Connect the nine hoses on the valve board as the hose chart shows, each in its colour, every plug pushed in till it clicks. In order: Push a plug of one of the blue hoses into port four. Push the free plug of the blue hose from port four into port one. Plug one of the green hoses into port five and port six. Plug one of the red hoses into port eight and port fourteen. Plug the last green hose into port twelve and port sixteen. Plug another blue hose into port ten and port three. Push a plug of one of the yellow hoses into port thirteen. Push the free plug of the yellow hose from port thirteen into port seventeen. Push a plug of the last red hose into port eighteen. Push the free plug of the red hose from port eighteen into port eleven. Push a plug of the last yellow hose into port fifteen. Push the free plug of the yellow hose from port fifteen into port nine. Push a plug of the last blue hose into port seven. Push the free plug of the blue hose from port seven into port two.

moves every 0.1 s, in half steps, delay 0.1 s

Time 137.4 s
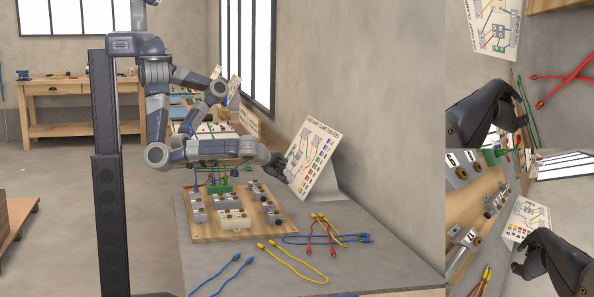C514 R553632666571570506499492600014t515527624i515567625m506543574r490540566l479539559e446607648 L484654785502571571400508494017t515475624i515430625m506457574r490460566l478461560e492571796

R497480502 L510488500500504500500t500498500i500502500
R496458508500498500500 L526474498500508500500t500496499i500504499r500500499e514464499
R496432518500496500500 L547456493500512500500t501485496i502515496m500500498r500500498l500499498e521442502
R495412531500494500500 L562442489500518500500t500497499i500504499m500499500r500500499l501500500e523426508
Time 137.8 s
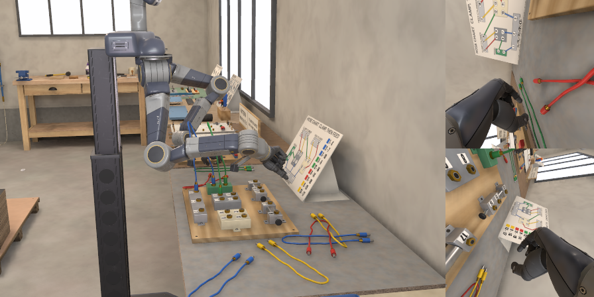C514 R553626667571571507498492600014t515527624i515567625m506543574r490540566l479539559e446606647 L488650784505570571400508499013t515473624i515433625m506457574r490460566l478461560e493568796

R494406546500490500500 L569436489500520500500t501487497i501512497m500500498r500500498l501500498e521416515
R492408563501488502500 L568438492500518500500t500503501i499497501m500500501r500500501l500500501e513418515
R491418579501488502500 L552452494500514500500t501492498i501508498m500500498r500499499l500500499
R487432591498488501500e543476481 L532468496499508498500t499510503i499491503m500500502r500500502l500500501
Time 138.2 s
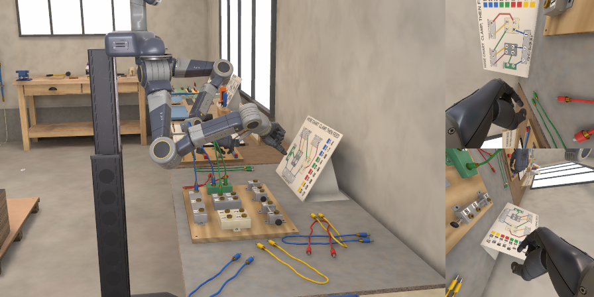C514 R552606678569571512491492599014t515527624i515567625m506543574r490540566l479539559e452601641 L504637782514570570401508512000t516464622i516442623m506457573r490460565l479461558e497551799

R487444601498488501500e546478488 L514484499499504498500r500500501
R486456607501488502500e552482499
R486466609503488500500e553484508
R487474611500488500500
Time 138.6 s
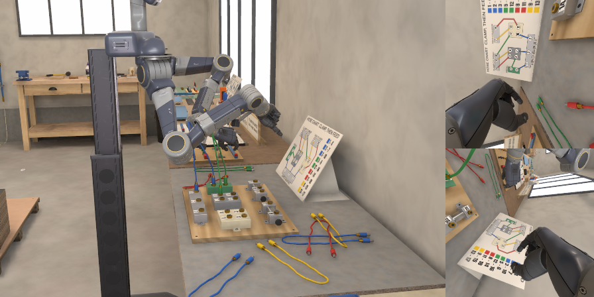C514 R550595701567572518482492598014t515527624i515567625m506543574r490540566l479539559e462597639 L507634781516571569401508515012t515472624i516435625m506457575r490460566l479461559e498545800

R487482614500486500500
R486492612500486500500
R486502607500486500500
R488508598501486502500e548486532
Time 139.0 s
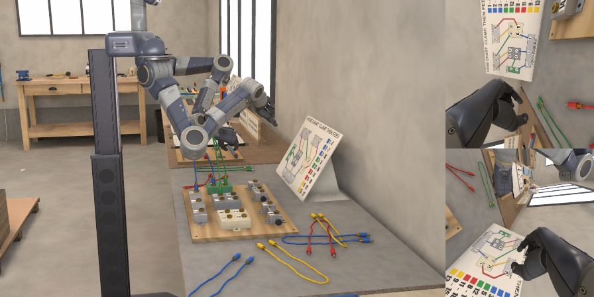C514 R548593726564573524472493596014t515527624i515567625m506543574r490540566l479539559e475594643 L507634781516571569401508515012t515473624i515434626m506457575r490460566l479461559e498545800

R490510574501490502500
R493508545500494500500
R495506521 L497498500
hold
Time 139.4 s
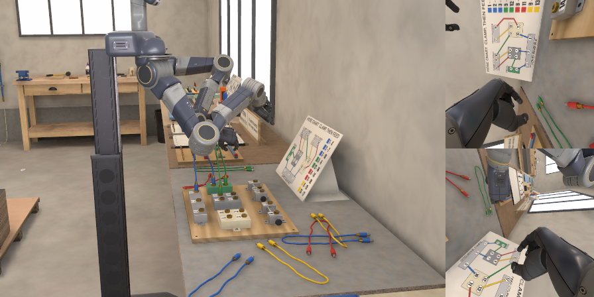C514 R546595740561574528466493594014t515527624i515567625m506543574r490540566l479539559e483591649 L507634781516571569401508515012t515473624i515434626m506457575r490460566l479461559e498545800

hold
hold
R497498500
hold
B496499504
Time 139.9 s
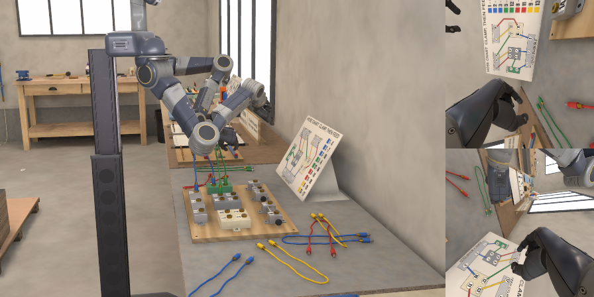C514 R546595740562574528466492594014t515527624i515567625m506543574r490540566l479539559e483592649 L507634781516571569401508515012t515473624i515434626m506457575r490460566l479461559e498545800

B485494514
B471488528
B459483539
B452480546
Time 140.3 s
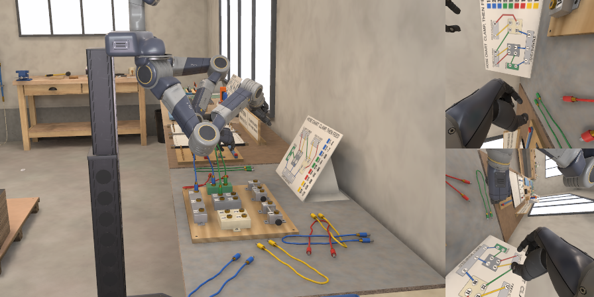C514 R541596744560574531462492592014t515527624i515567625m506543574r490540566l479539559e480592649 L501634783513571569401508511013t515473624i515434626m506457575r490460566l479461559e489545800

B451479546
B457482542
B468487532
B482492518
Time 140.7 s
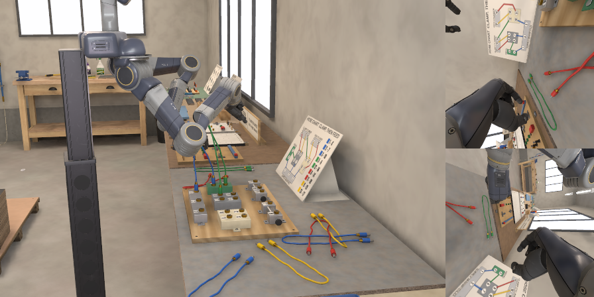C514 R516594747556573539450492586014t515527624i515567625m506543574r490540566l479539559e472592647 L471633781504570571400509497013t515473624i515434626m506457575r490460566l479461559e460545798

hold
hold
R502502506500498500500
hold
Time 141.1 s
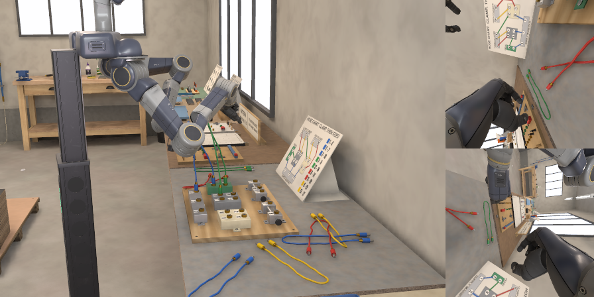C514 R514595748554573541447492584014t515527624i515567625m506543574r490540566l479539559e471592646 L467634780501571571401508494013t515473624i515434626m506457575r490460566l479461559e453545797

hold
hold
hold
hold
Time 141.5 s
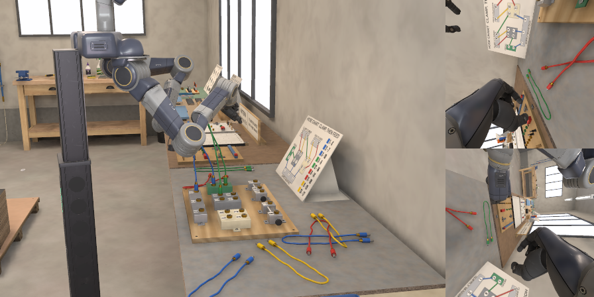C514 R513595749554573541446492584014t515527624i515567625m506543574r490540566l479539559e470592646 L466634781502571571401508494013t515473624i515434626m506457575r490460566l479461559e454545797

hold
hold
R492494513500498500500 L507508500500502500500
R485488531500494500500 L520520500500506500500e494516509
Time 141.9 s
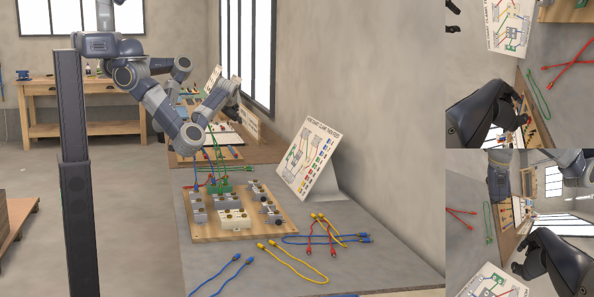C514 R513595749554573541446492584014t515527624i515567625m506543574r490540566l479539559e470592646 L467634781501571571401508494013t515473624i515434626m506457575r490460566l479461559e453545797

R480488557498490501500 L537538503500510500500e482538530
R476494579498488501500 L552552507500512500500e473558537
R471504593500488500500 L554562510500512500500e469564535
R469514597500488500500 L548564507499512498500e471562524
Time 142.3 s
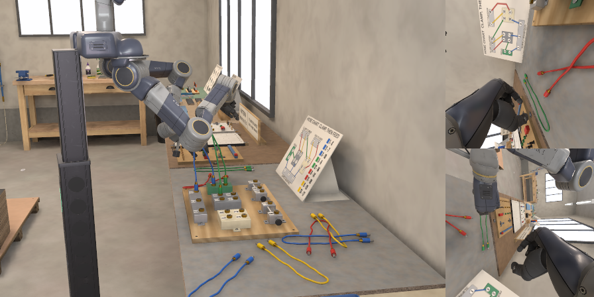C514 R510593758551574544442492581014t515527624i515567625m506543574r490540566l479539559e477588654 L473640781505570571400508499013t515473624i515434626m506457575r490460566l479461559e450553801

R468524595500488500500 L530550503499510498500e473552515
R469534590500490500500 L514534499e477540512
R472550580500490500500 L506516498e486524508
R475564571500490500500
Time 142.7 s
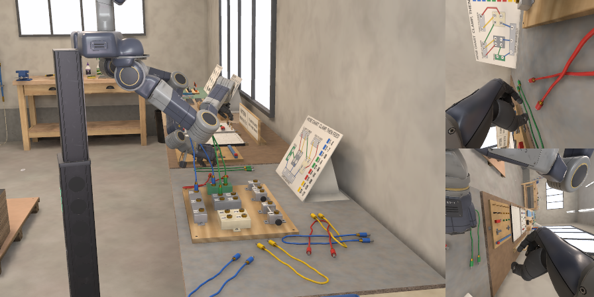C514 R504599782546575548434493575014t515527624i515567625m506543574r490540566l479539559e481585669 L483653782510570570400507506013t515473624i515434626m506457575r490460566l479461559e444565805

R482574553500492500500
R487576537500494500500
R491562522
R494542509
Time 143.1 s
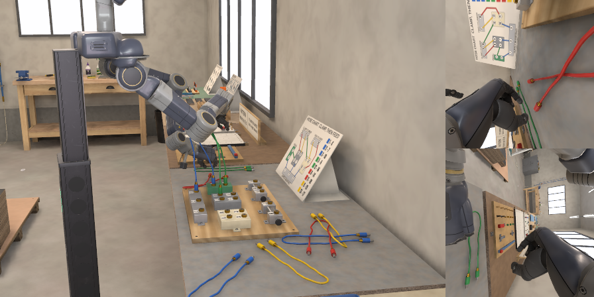C514 R500614795543575550430493571014t515527624i515567625m506543574r490540566l479539559e479587679 L483654782510571570401508507013t515473624i515434626m506457575r490460566l479461559e444566805

R496522501
hold
hold
hold
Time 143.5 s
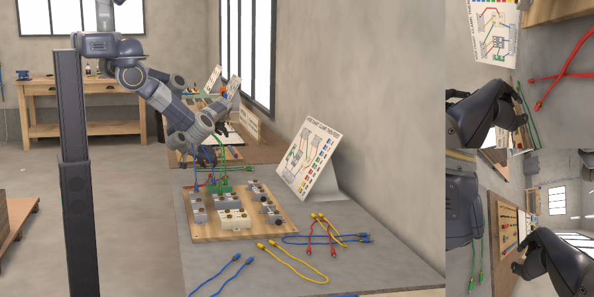C514 R499620797542575550429493570014t515527624i515567625m506543574r490540566l479539559e477589681 L483654782510571570401508507013t515473624i515434626m506457575r490460566l479461559e444566805

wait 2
R499498496
L499498496
hold
L499500498
